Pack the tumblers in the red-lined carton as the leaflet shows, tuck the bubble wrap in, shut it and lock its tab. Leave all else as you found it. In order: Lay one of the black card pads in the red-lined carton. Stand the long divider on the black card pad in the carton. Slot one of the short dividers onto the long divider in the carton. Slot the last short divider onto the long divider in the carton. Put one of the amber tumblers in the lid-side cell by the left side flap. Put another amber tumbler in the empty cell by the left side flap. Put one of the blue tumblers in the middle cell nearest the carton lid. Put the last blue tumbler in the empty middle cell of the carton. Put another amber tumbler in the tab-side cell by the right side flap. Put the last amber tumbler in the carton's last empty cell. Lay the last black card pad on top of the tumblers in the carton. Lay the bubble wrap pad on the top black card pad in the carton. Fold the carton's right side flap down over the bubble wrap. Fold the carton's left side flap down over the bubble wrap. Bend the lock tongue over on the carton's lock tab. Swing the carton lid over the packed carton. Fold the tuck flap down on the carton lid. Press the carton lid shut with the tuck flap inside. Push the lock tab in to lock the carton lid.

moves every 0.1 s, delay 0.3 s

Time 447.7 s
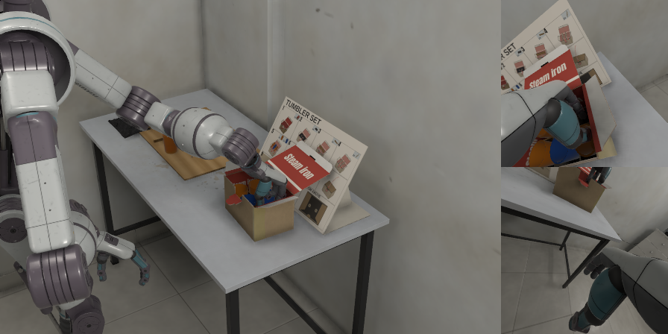C532 R411815610500600500600500498097t522499653i530617654m506617654e408723504 L518784652488599495422487439009t522462653i523419655m509446591e415730714

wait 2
L500499500
L500498500
L500495500
L500492500
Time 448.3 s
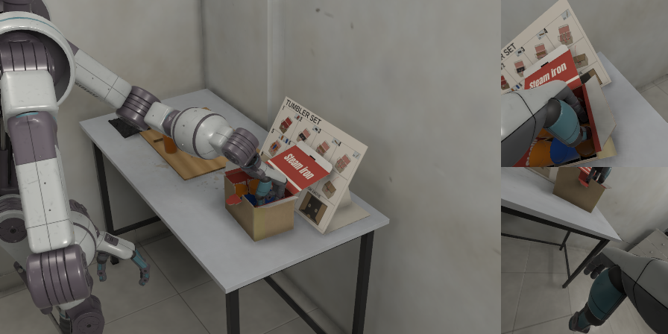C532 R411815610500600500600500498097t522499653i530617654m506617654e408723504 L518784652488599495422487439003t522459653i524425655m509446593e415730714

L500490500
L500492500
L500496500
hold
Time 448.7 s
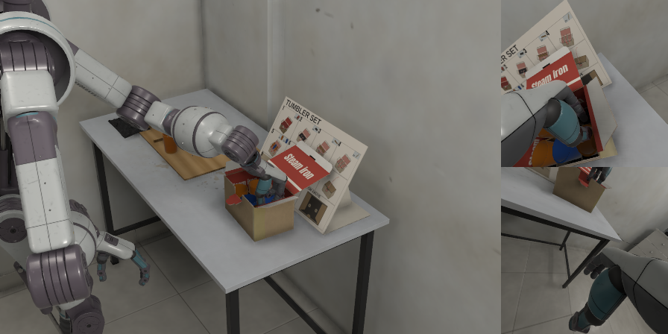C532 R411815610500600500600500498097t522499653i530617654m506617654e408723504 L518782652488599495422487439003t522459653i524425655m509446593e416730714

hold
L500491500t500501500i500499500
L500480500e506492504
L501469501e509489506
L500464501e510488505
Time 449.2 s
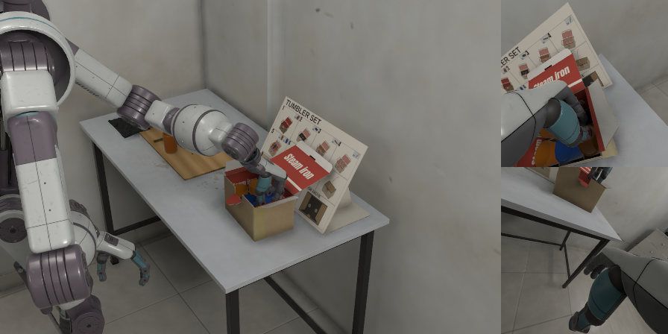C532 R411815610500600500600500498097t522499653i530617654m506617654e408723504 L518780652488599494422487439003t522459653i524425655m509446593e416729714

L498461502e509489505
L496458505501499500500e508489507
L490461513502498500500e503491513
L483467521502497499500e497495520
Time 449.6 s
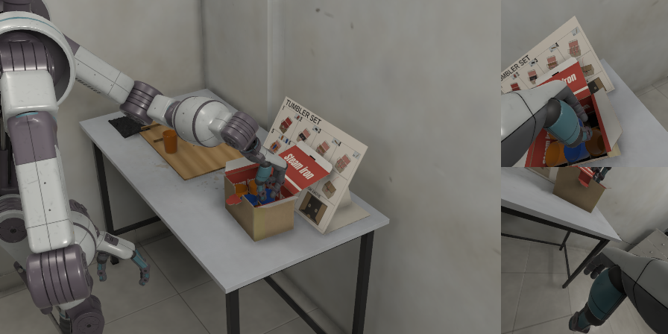C532 R411815610500600500600500498097t522499653i530617654m506617654e408723504 L518771652489599494422488439005t522460653i524424655m509446593e418726716

L475477531503495499500e488500527
L468490538503494499500e479506532
L464502543503493499500e471510534
L464507544504493498500e467511535
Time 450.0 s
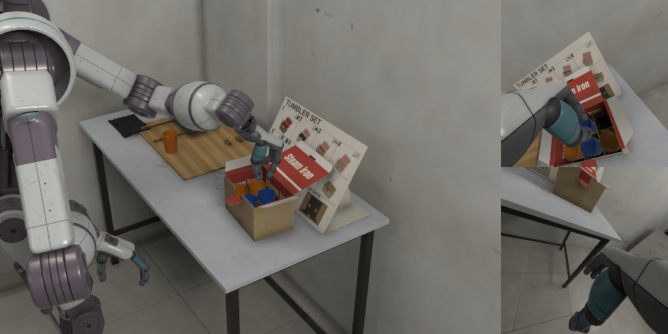C532 R411815610500600500600500498097t522499653i530617654m506617654e408723504 L515754657490599496423490437005t522460653i524424655m509446593e420723722

L463511544504493498500e465510535
L463512544504493498500
L463512545504493498500
L463511545504493498500e461504532
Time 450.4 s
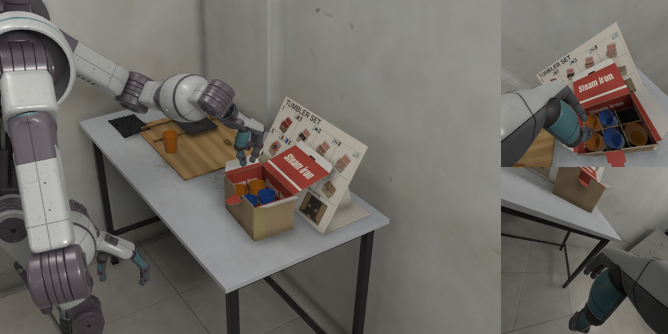C532 R411815610500600500600500498097t522499653i530617654m506617654e408723504 L501752673494600499429495430005t522460653i524424655m509446593e409726735

L463512545504493498500e460502532
L464511544504493498500e459500531
L463513544504493498500e458500529
L463511544504493498500e457497529
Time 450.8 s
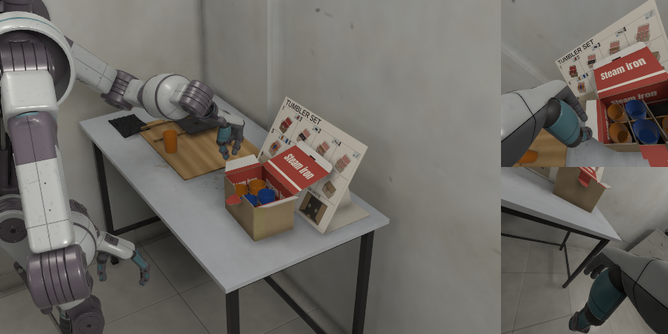C532 R411815610500600500600500498097t522499653i530617654m506617654e408723504 L487756691498600504436501423005t522460653i524424655m509446593e393729749

L463512544504493498500e456496528
L464510544504493498500e456493526
L463511544504493498500e455491525
L464511544504493498500e455489524
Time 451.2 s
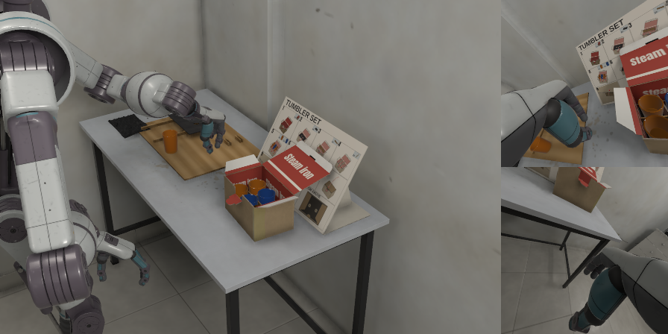C532 R411815610500600500600500498097t522499653i530617654m506617654e408723504 L472761709501600509443508418005t522460653i524424655m509446593e376729762

L463512543504493498500e455488522
L464511543504493498500e455485521
L464510543504493497500e455482520
L464511544504493497500e456480519
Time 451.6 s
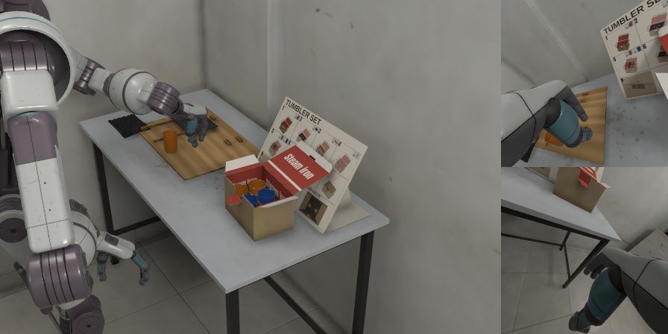C532 R411815610500600500600500498097t522499653i530617654m506617654e408723504 L458765727504599514452514413005t522460653i524424655m509446593e358725772

L463512544504493498500e457479518
L463511543504493498500e459477516
L466510541504493497500e462477514
L469509538503494498500e467478512
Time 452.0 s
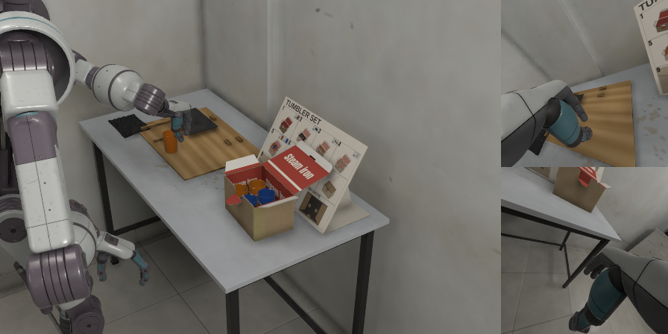C532 R411815610500600500600500498097t522499653i530617654m506617654e408723504 L444769745506598519461520410005t522460653i524424655m509446593e339719781

L476508529503495499500e476483509
L484504519502497499500
L492502509
hold
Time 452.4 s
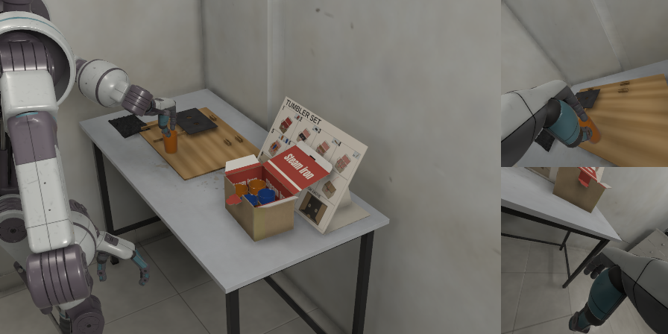C532 R411815610500600500600500498097t522499653i530617654m506617654e408723504 L430773762507597525470526408005t522460653i524424655m509446593e324709787

hold
hold
hold
hold
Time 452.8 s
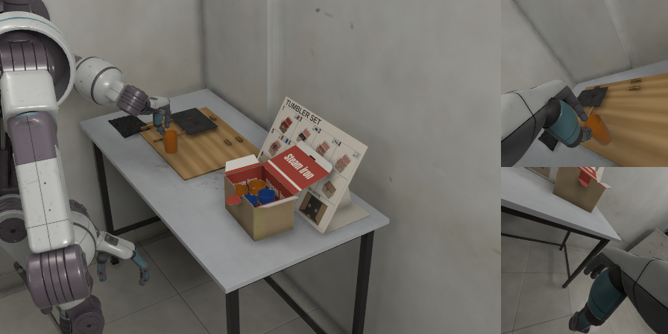C532 R411815610500600500600500498097t522499653i530617654m506617654e408723504 L425774767508596526473527408005t522460653i524424655m509446593e319706789

hold
L500506500
L500513500
L500518499
L501518499
L500516499
L500512500
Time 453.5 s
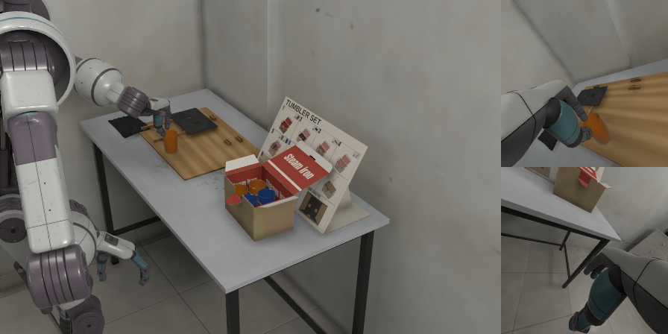C532 R411815610500600500600500498097t522499653i530617654m506617654e408723504 L425776767507596527473528408005t522460653i524424655m509446593e320707788

L500506500
hold
L500500500
hold
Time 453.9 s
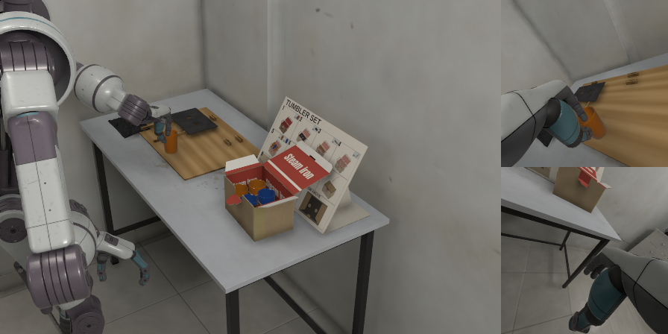C532 R411815610500600500600500498097t522499653i530617654m506617654e408723504 L426783767507596527473528408005t522460653i524424655m509446593e320710786

hold
Lt499497500i500504500
Lt500496500i501505500
Lt500496500i501505500
Lt500496500i501506500
Lt500496500
Lt500501500i501506500
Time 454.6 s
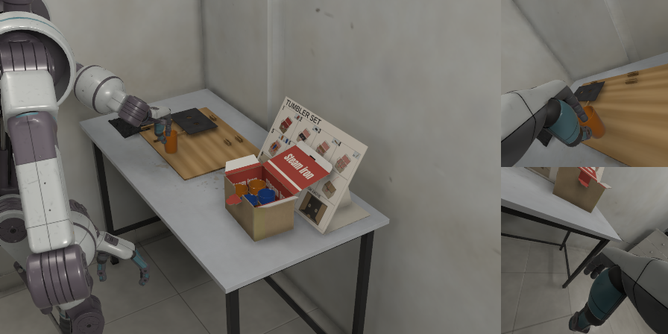C532 R411815610500600500600500498097t522499653i530617654m506617654e408723504 L426784767508596527473528408002t521459653i524426655m509446593e320710786

Lt500498499i500503499m500500499
Lt501493498i501507497m500500497
Lt501487496i502511495m500501496
Lt502486495i502508495m500500496
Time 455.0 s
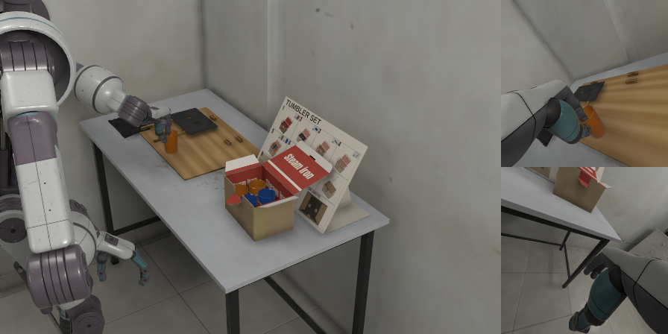C532 R411815610500600500600500498097t522499653i530617654m506617654e408723504 L426784767508596527473528408000t522454653i525432655m509446593e320710786

Lt502480495i502510496m500500496
Lt502482495i502513495m500500496
Lt502486497i502516495m500500496
Li502518494m500500496
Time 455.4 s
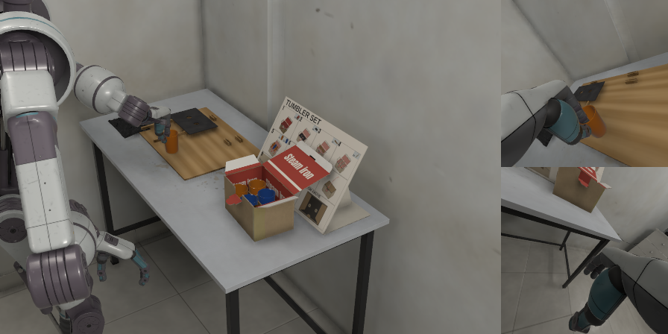C532 R411815610500600500600500498097t522499653i530617654m506617654e408723504 L426784767508596526473528408000t521454653i526437655m509446589e320710786

hold
L500499500t503485495i502515495m500500496
L500492500
L500481500
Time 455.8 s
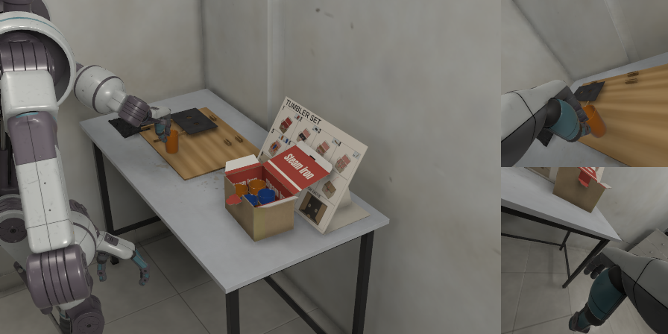C532 R411815610500600500600500498097t522499653i530617654m506617654e408723504 L426784767508596526473528408000t521452653i526435655m509446584e320710786

L502469498t503484494m500499498e502488508
L504462495500501500500e505487509
L509459490500504500500e508490507
L514460484500506500500e511496504
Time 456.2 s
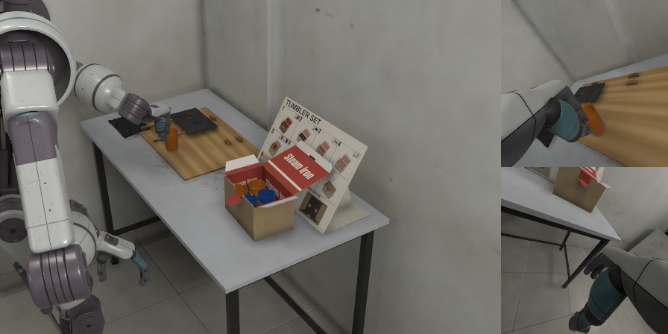C532 R411815610500600500600500498097t522499653i530617654m506617654e408723504 L426780767508596526473527408000t521453654i525436655m509446580e319709787

L522465476500509500500e519502501
L528471469500512500500e525508498
L533480462500514500500e530514494
L536485460500515500500t504483495i502512496m500499500e533516492
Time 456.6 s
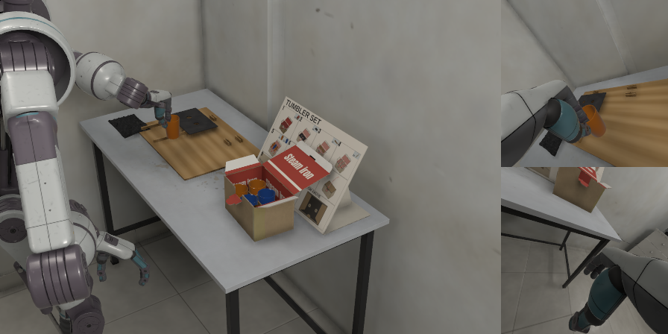C532 R411815610500600500600500498097t522499653i530617654m506617654e408723504 L429765763509596526469527409000t520453653i525437655m509445579e322705790

L538487458500516500500e535516490
L538489458500517500500e535514490
L537489457500517499500e535512489
L537489457500516499500e535510489
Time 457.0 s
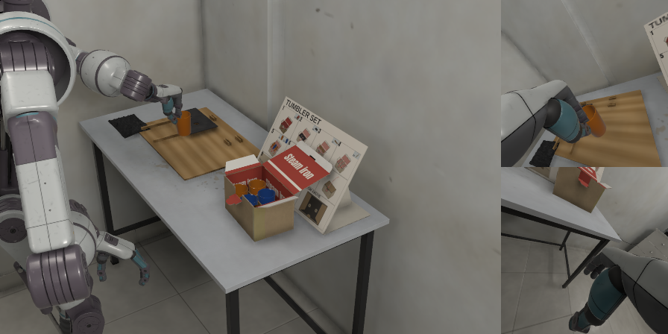C532 R411815610500600500600500498097t522499653i530617654m506617654e408723504 L441755749513596524453528416000t521453653i526437655m509445579e334709788

L537489457499516499500e536509488
L538489458499517500500e536507489
L537491458499517500500e536506489
L538489458500517499500e536503488
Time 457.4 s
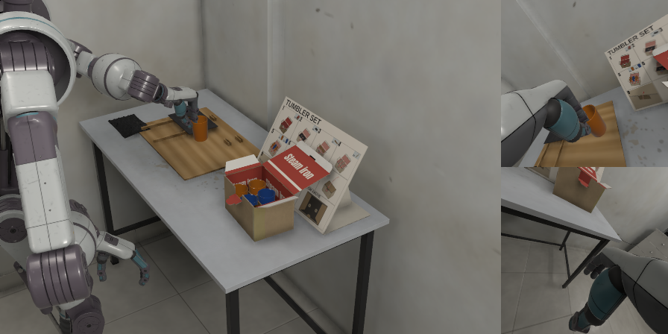C532 R411815610500600500600500498097t522499653i530617654m506617654e408723504 L457751732518596521435528429000t521453653i526436655m509444579e349715783

L538489458499516499500e536501487
L538489458499516499500e536500487
L537490458499516499500e536499486
L537490458499517499500e536498486
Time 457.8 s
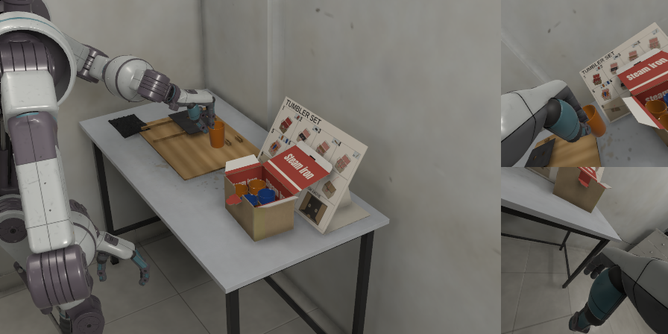C532 R411815610500600500600500498097t522499653i530617654m506617654e408723504 L472747714522596517421527446000t521453653i526436655m509444579e364718778

L538488458499517500500t505483494e536495485
L538489459499517500500e536494484
L538488458499516499500e535492484
L538491458499516499500e534492483
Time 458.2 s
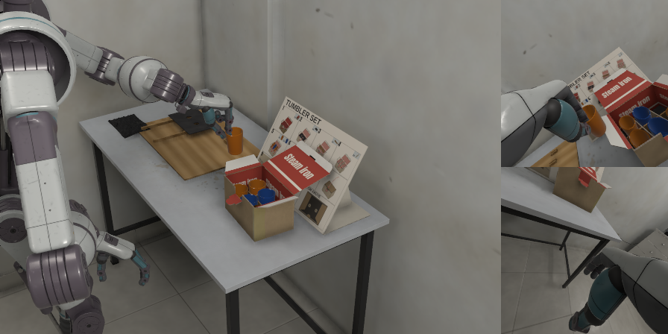C532 R411815610500600500600500498097t522499653i530617654m506617654e408723504 L487743697525596511411528465000t521452653i526436655m509444579e379717772

L538490458499517499500e534491482
L538493459499517500500e533490482
L535504462499515500500e528494481
L532516466499513499500e521499481
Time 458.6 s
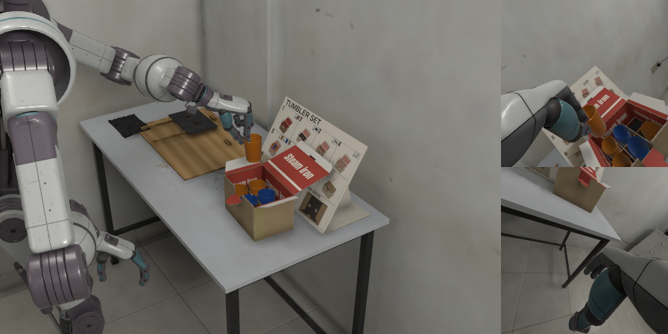C532 R411815610500600500600500498097t522499653i530617654m506617654e408723504 L503739680527596506405527486000t521452653i526436655m509444579e395714764

L523530475498510499500e509507485
L514538484498507499500e500512488
L506535494
L502525499499501499500
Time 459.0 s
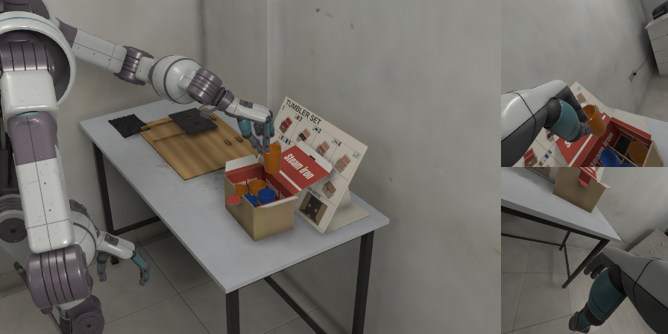C532 R411815610500600500600500498097t522499653i530617654m506617654e408723504 L517739664527596500404527506000t521452653i526436655m509444579e407711756

L500514501
hold
hold
hold
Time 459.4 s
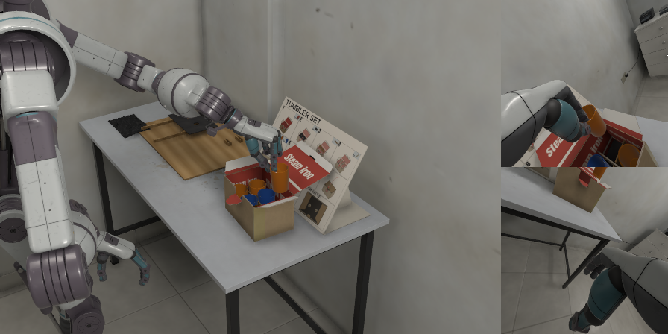C532 R411815610500600500600500498097t522499653i530617654m506617654e408723504 L521751659527596498404527512000t521452653i526436655m509444579e407715752

hold
Lt506483494
hold
hold
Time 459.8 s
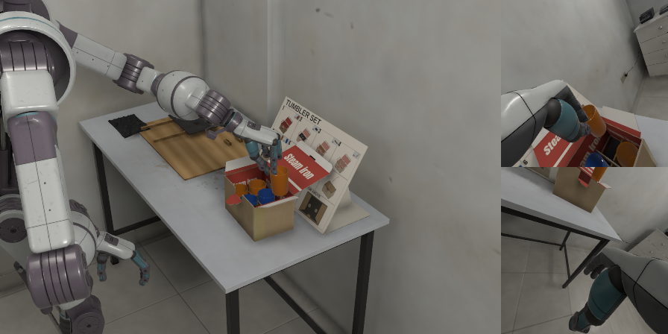C532 R411815610500600500600500498097t522499653i530617654m506617654e408723504 L521754659527596497405527512000t521452653i526436655m509444579e406716752

L500508501500498501500
L500518501499496502500
L500530501499494503500e496514490
L500536501499494502500e495515489
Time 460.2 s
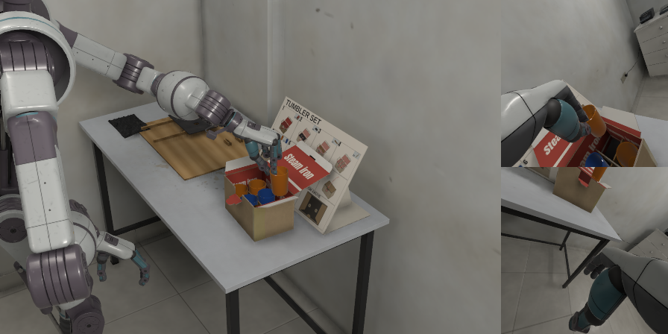C532 R411815610500600500600500498097t522499653i530617654m506617654e408723504 L521754659527596497405527512000t521452653i526436655m509444579e406716752

L500539500500496501500
L500538500
L500536500
L500533501e493511493
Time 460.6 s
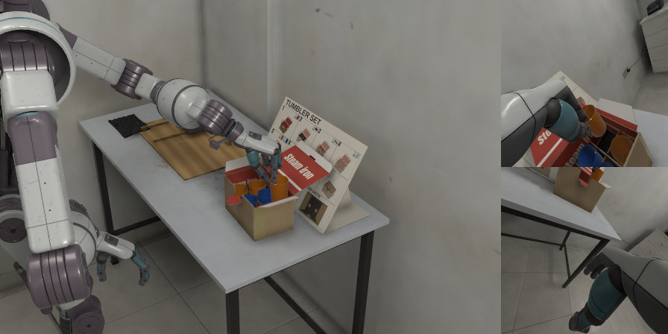C532 R411815610500600500600500498097t522499653i530617654m506617654e408723504 L521764660524597498403524505000t521452653i526436655m509444579e405721748

L499526500e495507495
L500516500
L499508499
hold
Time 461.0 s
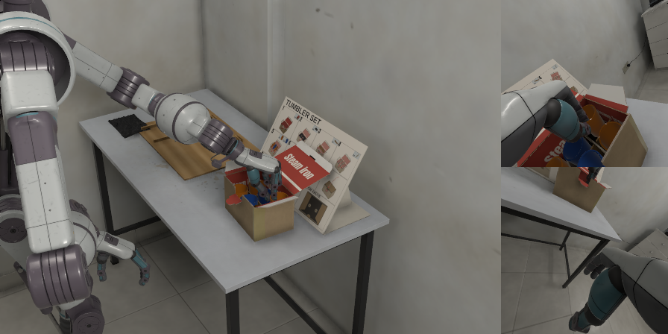C532 R411815610500600500600500498097t522499653i530617654m506617654e408723504 L521779660523597498403524504000t521452653i526436655m509444579e401727744

hold
hold
hold
Lt505487496i501509497
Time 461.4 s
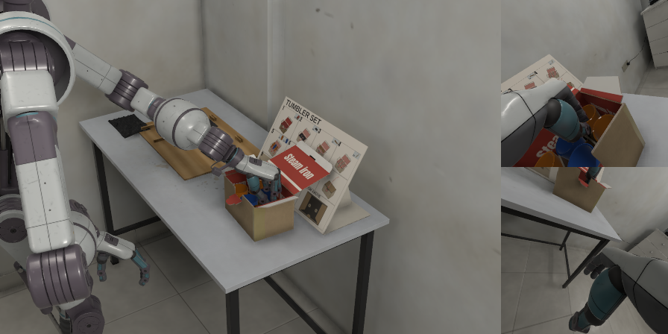C532 R411815610500600500600500498097t522499653i530617654m506617654e408723504 L521784660524597498403524504000t521452653i526436655m509444579e401728743

Lt502496499i500503499
Lt500501500i500499500
hold
hold
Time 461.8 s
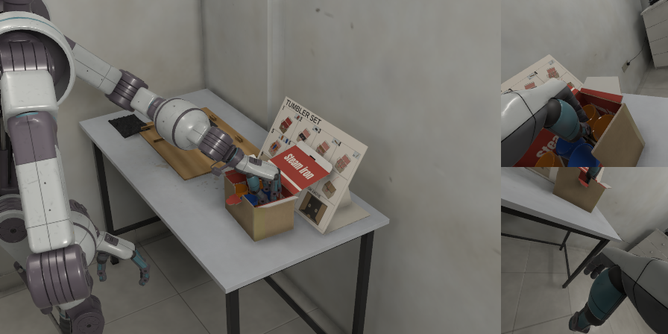C532 R411815610500600500600500498097t522499653i530617654m506617654e408723504 L521784660524597498403524504000t521452653i526435655m509444579e401728743

Lt501500500i500498501
Lt501502499i500495501
Lt501506499i498488500m500501504
Lt501509499i498486499m500502508
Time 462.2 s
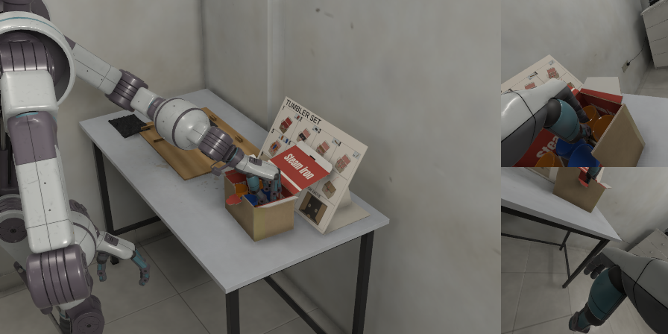C532 R411815610500600500600500498097t522499653i530617654m506617654e408723504 L521783660524597498403524504000t521455654i526436655m509444579e401728743

Lt500509500i498493499m500502509
Lt499508501i499499500m500500508
Lt499507501m500500506
L499500501t499507501i500502500m500500503
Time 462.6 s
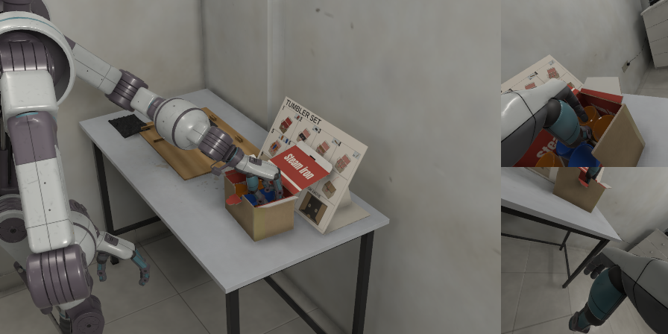C532 R411815610500600500600500498097t522499653i530617654m506617654e408723504 L521783660524597498403524504004t522459652i524423655m509446585e401728743

L499497501t499507502m500500503
L500494501
L500492500t498507502m499499502
L500491500
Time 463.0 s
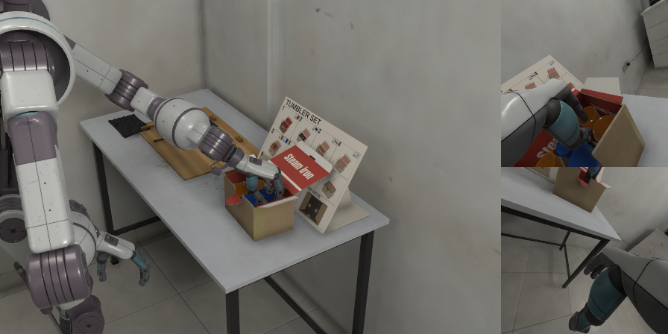C532 R411815610500600500600500498097t522499653i530617654m506617654e408723504 L521783660524597498403524504005t522461652i524425655m509446591e401728743

L500493500t500498500
Lt500494499m500500499
Lt501493499
Lt500494500
